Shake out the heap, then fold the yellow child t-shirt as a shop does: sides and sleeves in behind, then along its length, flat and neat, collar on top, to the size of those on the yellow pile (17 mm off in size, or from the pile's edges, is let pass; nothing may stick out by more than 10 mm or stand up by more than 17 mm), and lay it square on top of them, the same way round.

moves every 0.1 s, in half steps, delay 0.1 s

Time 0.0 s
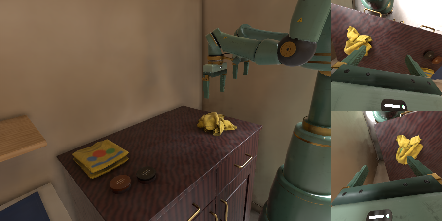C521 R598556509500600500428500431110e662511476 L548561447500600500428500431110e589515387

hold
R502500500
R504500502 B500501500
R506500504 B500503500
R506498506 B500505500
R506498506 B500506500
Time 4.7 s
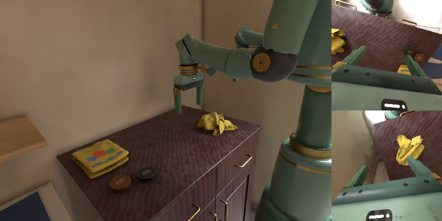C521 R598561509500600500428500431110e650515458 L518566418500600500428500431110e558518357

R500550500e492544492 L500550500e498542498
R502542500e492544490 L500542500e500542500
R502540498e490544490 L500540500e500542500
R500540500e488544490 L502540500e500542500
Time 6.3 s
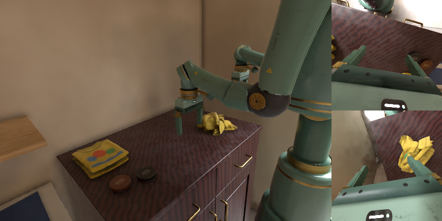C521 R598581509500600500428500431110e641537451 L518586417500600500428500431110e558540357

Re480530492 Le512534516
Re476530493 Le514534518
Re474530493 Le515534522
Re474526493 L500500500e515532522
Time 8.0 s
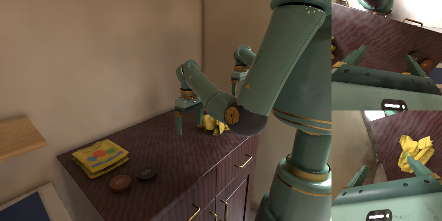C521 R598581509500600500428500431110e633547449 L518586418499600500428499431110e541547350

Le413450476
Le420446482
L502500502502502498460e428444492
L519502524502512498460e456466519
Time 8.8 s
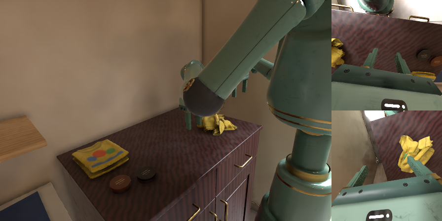C521 R598581509500600500428500431110e633548449 L524587426500600500418500442044e520534354

L552508575502534500500
L552506573502534500500
L552508573502534500500
L552508573500534500500
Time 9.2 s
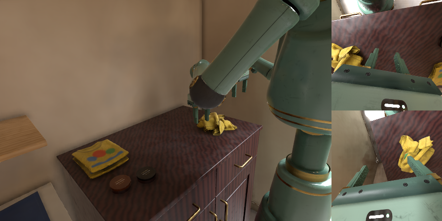C521 R598581509500600500428500431110e633548449 L535589442500600500407500464044e525536370

L552508575500534500500
L552508575502536500500
L552508575502536500500
L552508573502534500500
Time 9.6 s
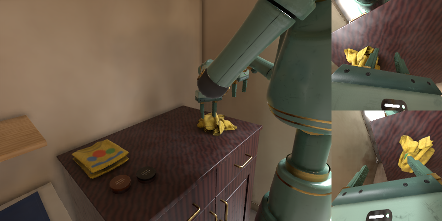C521 R598581509500600500428500431110e633548449 L545591458500600499401500489044e533534387

L552506575502534500500
L552508575502534500500
L550508573502534500500
L535504549502522500500
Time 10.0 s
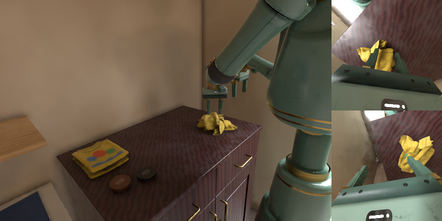C521 R598581509500600500428500431110e633548449 L556593474500600499401500514044e545527403

hold
R500498498
L498500498502500500500
hold
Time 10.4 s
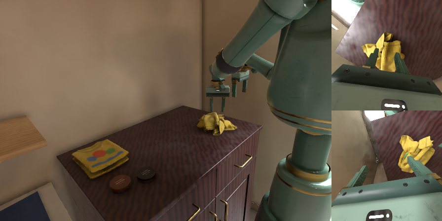C521 R598581509500600500428500431110e633548449 L560594480500600499403500524044e551522410

hold
R502502500
R500508498e500510500 Le490506500
R500516498e498518500 Le486516498
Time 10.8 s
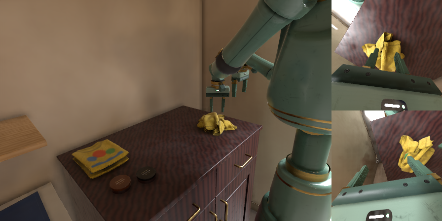C521 R598581509499600500428500431110e633548449 L560594480500600500403500524044e551522410

R500524500e498526500 Le486526496
R500530500e498530500 L500496500e486530496
R500534500e498536500 Le486534498
R500538498e498540500 L500498500e486538498
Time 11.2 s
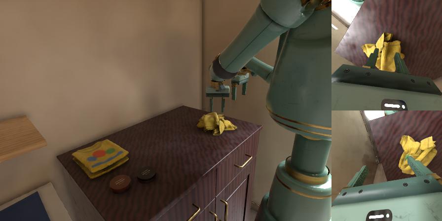C521 R598586509500600500428500431110e633552449 L560594480500600500403500524044e548527409

R500540500e498542500 Le486538500
R500540500e498542498 Le486538502
R500538500e498542500 Le488536502
R500536498e498540500 Le490532502
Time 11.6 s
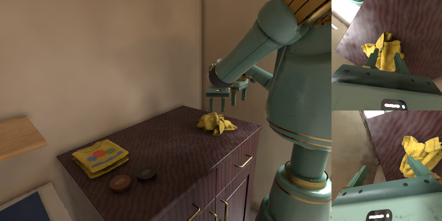C521 R598595509500600500428500431110e633561449 L560594480500600500403500524044e545535409

R502532498e498534498 Le492528504
R500528500e498528498 L500500500e494522504
R500522500e498522500 Le494518504
R500514500e500516500 L500502500
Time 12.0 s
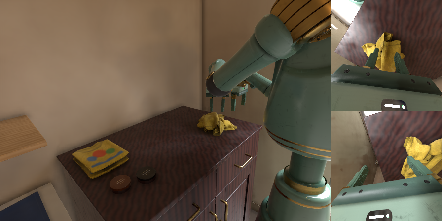C521 R598602509500600500428500431110e632568448 L560594480500600500403500524044e543541409

hold
hold
hold
hold
L498522494500500500495
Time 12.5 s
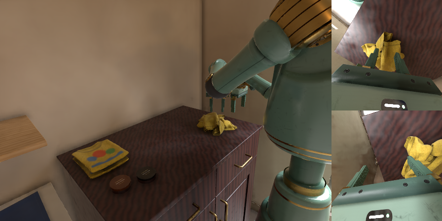C521 R598604509499600500428500431110e632570448 L560594480500600500403500524044e543543410

L494544492
L492554490
L494550490
L498544492
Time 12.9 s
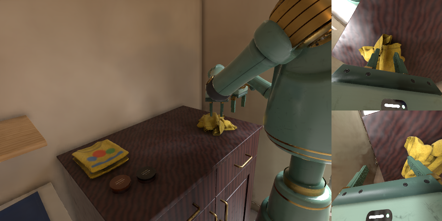C521 R598604509500600500428500431110e632570448 L559600479500600500403500524039e543545408

L500538498
L500534500
L500530500
L500518498
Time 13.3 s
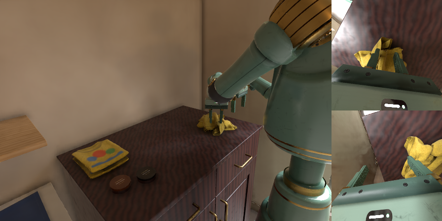C521 R598604509500600500428500431110e632570448 L559610478500600500403500524039e545546408

hold
hold
L500500500
hold
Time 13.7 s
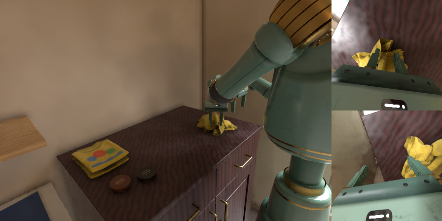C521 R598604509500600500428500431110e632570448 L559612478500600500403500524039e546547407

hold
L500506500
L498512502
L496514502
L496512504
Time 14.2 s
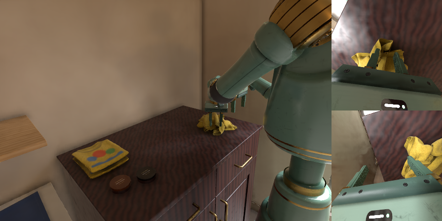C521 R598604509500600500428500431110e632570448 L558614478500600500403500524039e546547408

L498508502
hold
hold
L506500498500500500483
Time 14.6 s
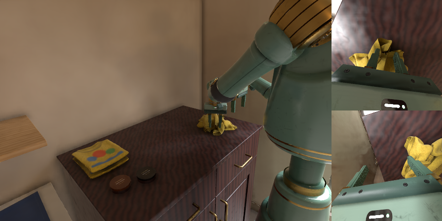C521 R598604509500600500428500431110e632570448 L558615479500600500403500524039e547546409

L508500496
L508500498
hold
hold
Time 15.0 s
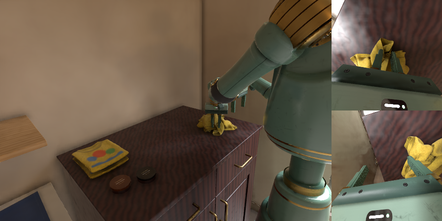C521 R598604509500600500428500431110e632570448 L559615479500600500403500524022e548547408

hold
hold
L500498498
hold
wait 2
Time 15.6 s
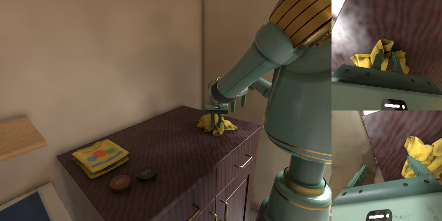C521 R598604509500600500428500431110e632570448 L559615479500600500403500524022e548547408

L504500500500500500490
L508500498500500500490
L508498498500500500492
L502498498500500500494
hold
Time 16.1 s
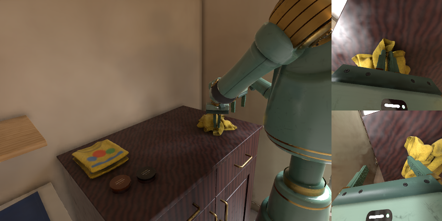C521 R598604509500600500428500431110e632570448 L560615478500600500403500524006e548547408

L500500500
hold
hold
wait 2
L494484498
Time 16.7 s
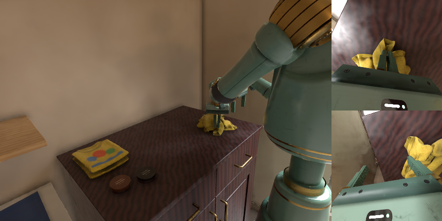C521 R598604509500600500428500431110e632570448 L560615478500600500403500524005e548547408

L486470498
L482462498
L482462498
L484462498
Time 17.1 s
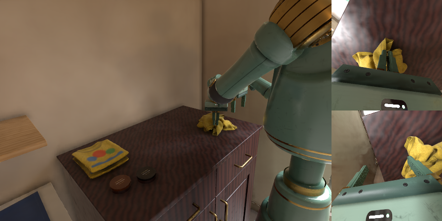C521 R598604509500600500428500431110e632570448 L558610478500600500403500524005e545547407

L482464498500498500500
L470468497500490500500
L458472495500484500500
L450474493500480500500
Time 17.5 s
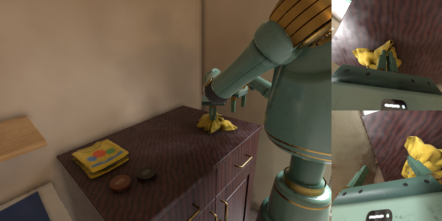C521 R598604509500600500428500431110e632570448 L553603478500600500402500521005e541546406

L450472491500478500500
L450472491498478500500
L450472493498478500500
L448474493500478500500
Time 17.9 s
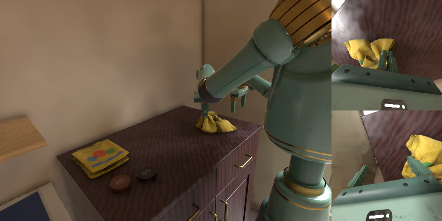C521 R598604509500600500428500431110e632570448 L543597476500600500400500506005e535544404

L454476493500480500500
L470484493500488500500
L490492498
hold
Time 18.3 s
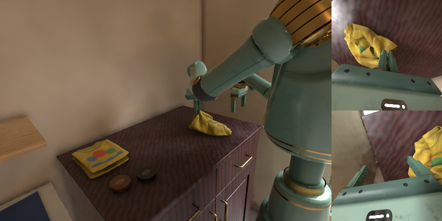C521 R598604509500600500428500431110e632570448 L534593475500600500400500493005e530543402

hold
hold
hold
hold
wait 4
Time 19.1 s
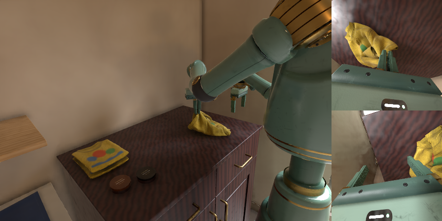C521 R598604509500600500428500431110e632570448 L534593475500600500400500493005e530542402

L504472506514500502500
L508444514526500501500
L508430516532502501500
R500498498 L508430518534502501500
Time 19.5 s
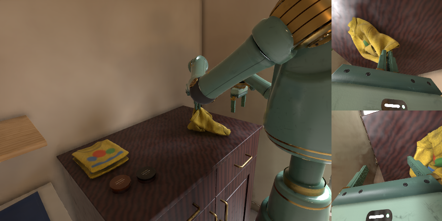C521 R598604509500600500428500431110e632570448 L535585477499599512400500493005e528543400

L510432518534502501500
L510432518534502501500
L510430518534502501500
L510428518534502501500
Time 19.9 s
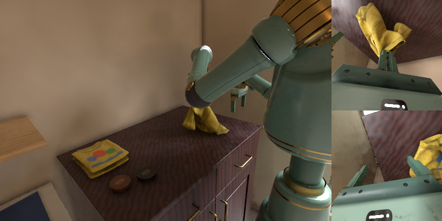C521 R598604509500600500428500431110e632570448 L537571481498593536400500495005e524545394

L510428518532502501500
L510428518532502501500
L512424518534502501500
L514422516536502499500
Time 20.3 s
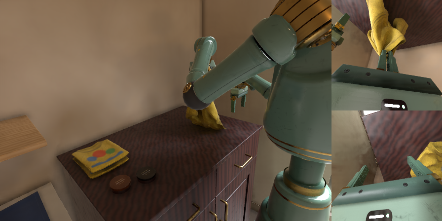C521 R598604509500600500428500431110e632570448 L539556485498582557400500496005e522545392

L514418514538502499500
L514418514538502499500
L514416514536502501500
L516416514536502501500
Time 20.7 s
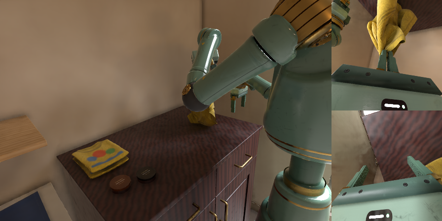C521 R598604509500600500428500431110e632570448 L542539488499564577400501498005e521546390

L516416514536502499500
L516416514538502499500
L514414512538502501500
L514416512538502501500
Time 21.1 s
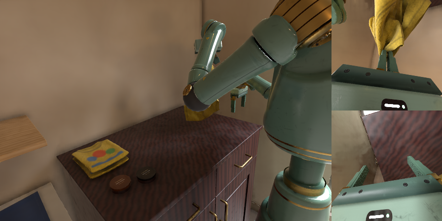C521 R598604509500600500428500431110e632570448 L545521491500542591400501500005e522546391

L514414512536502501500
L514420510534502499500
L510448504524502499500
L504482500
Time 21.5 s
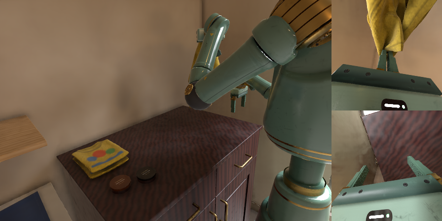C521 R598604509500600500428500431110e632570448 L548505493501519598400500501005e523546393

hold
hold
hold
hold
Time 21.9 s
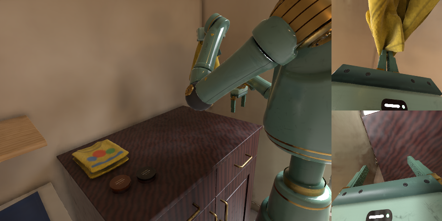C521 R598604509500600500428500431110e632570448 L548504493502517598400500502005e524546393

hold
hold
hold
hold
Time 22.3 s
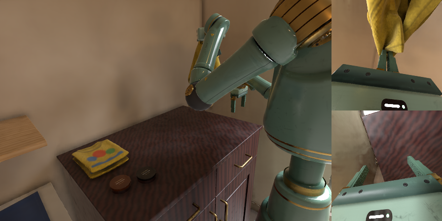C521 R598604509500600500428500431110e632570448 L548504493502517598400500502005e524546393

hold
hold
hold
hold
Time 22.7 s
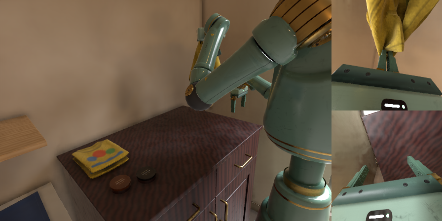C521 R598604509500600500428500431110e632570448 L548504493502517598400500502005e524546393

hold
hold
hold
hold
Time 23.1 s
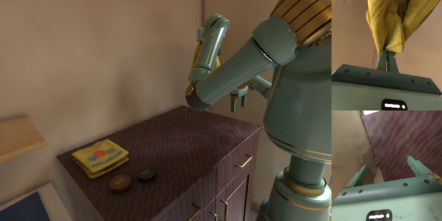C521 R598604509500600500428500431110e632570448 L548504493502517598400500502005e524546393

hold
hold
hold
hold
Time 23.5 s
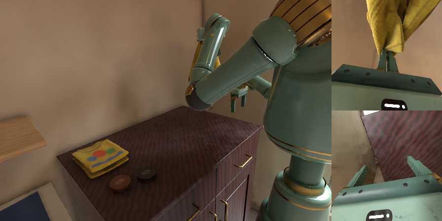C521 R598604509500600500428500431110e632570448 L548504493502517598400500502005e524546393

hold
hold
hold
hold
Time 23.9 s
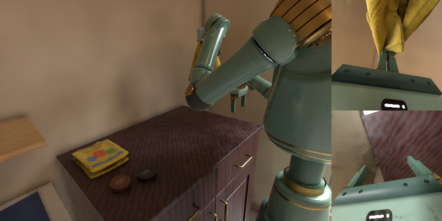C521 R598604509500600500428500431110e632570448 L548504493502517598400500502005e524546393

hold
hold
hold
hold
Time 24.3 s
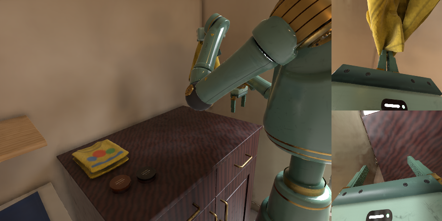C521 R598604509500600500428500431110e632570448 L548504493502517598400500502005e524546393

hold
hold
hold
hold
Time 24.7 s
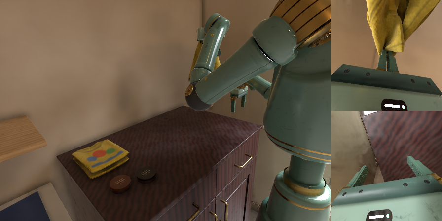C521 R598604509500600500428500431110e632570448 L548504493502517598400500502005e524546393

hold
L500496498500504516500
L498494498501506532500
L496492496501506540500
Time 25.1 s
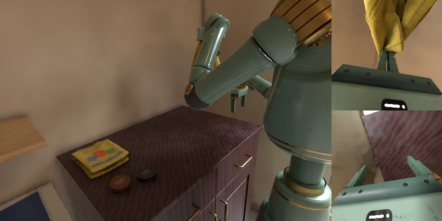C521 R598604509500600500428500431110e632570448 L548504493502517598400493503005e523545393

L496492496501508540500
L498494496501508540500
L498494496501508540500
L500494494501508540500
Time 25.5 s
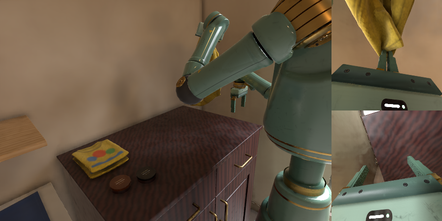C521 R598604509500600500428500431110e632570448 L547503492502517598407464508005e517540391

L498492494501508540500
L498492496501508540500
L498492496501506540500
L496494496501506538500
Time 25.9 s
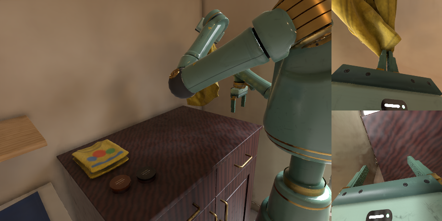C521 R598604509500600500428500431110e632570448 L546501491502518598422439512005e511534389

L498494496501508538500
L498492496501508540500
L498494496501508540500
L496492496501508540500
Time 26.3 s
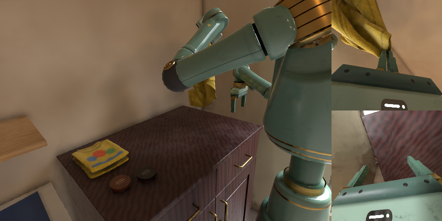C521 R598604509500600500428500431110e632570448 L546500491502518598443419515005e507528388

L498492496501506540500
L498494496501506540500
L498494496501508540500
L498492496501508540500
